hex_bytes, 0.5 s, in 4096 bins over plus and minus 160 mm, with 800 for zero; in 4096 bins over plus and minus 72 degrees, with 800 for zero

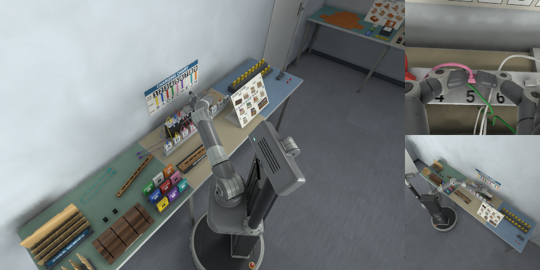R -118 1282 1397, -55 66 51, 67 -2 74, 8, tips 0 -18 159, 30 113 167, 0 13 161, -30 114 165. Base. Camera 1442, 0 76 65, 100 0 0

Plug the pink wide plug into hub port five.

7D880482E7E568A809FFF8008008008007DE81980080080080075D864800800800
